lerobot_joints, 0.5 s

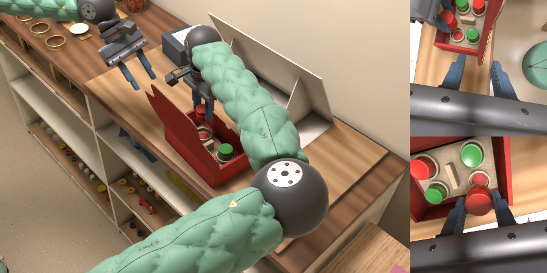R joints 101 6 -99 87 -79 82 -108, 743 226 123, 0 -1 -100, -13 99 -1, 40. L joints 106 80 -97 128 -71 60 -41, 621 320 207, 25 -55 -80, -97 -14 -21, 40. Torso joints 613. Base. Camera 306 -531 939, 35 60 -72, 87 -50 1
{"right_j1.pos": 100.7, "right_j2.pos": 5.7, "right_j3.pos": -99.4, "right_j4.pos": 86.5, "right_j5.pos": -79.3, "right_j6.pos": 82.4, "right_j7.pos": -108.3, "right_grip.pos": 36, "left_j1.pos": 105.6, "left_j2.pos": 80.1, "left_j3.pos": -97.0, "left_j4.pos": 127.6, "left_j5.pos": -71.1, "left_j6.pos": 59.6, "left_j7.pos": -41.2, "left_grip.pos": 37, "t1.pos": 612.9, "forward.pos": 0.0, "left.pos": 0.0, "turn_left.pos": 0.0}

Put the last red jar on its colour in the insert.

{"right_j1.pos": 99.2, "right_j2.pos": 5.5, "right_j3.pos": -100.3, "right_j4.pos": 86.3, "right_j5.pos": -80.6, "right_j6.pos": 81.2, "right_j7.pos": -108.3, "right_grip.pos": 33, "left_j1.pos": 105.5, "left_j2.pos": 80.2, "left_j3.pos": -97.0, "left_j4.pos": 127.6, "left_j5.pos": -71.1, "left_j6.pos": 59.6, "left_j7.pos": -41.3, "left_grip.pos": 37, "t1.pos": 612.9, "forward.pos": 0.0, "left.pos": 0.0, "turn_left.pos": 0.0}
